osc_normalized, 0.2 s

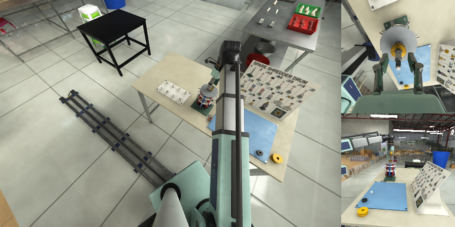R 481 516 247, -1 0 -100, 99 13 -1, 49. Base. Camera -10 226 783, 26 42 -87, 85 -53 0

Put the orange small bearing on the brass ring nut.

[-0.024, -0.259, 0.026, -0.016, 0.031, 0.404, -0.03, 0.000, 0.000, 0.000]
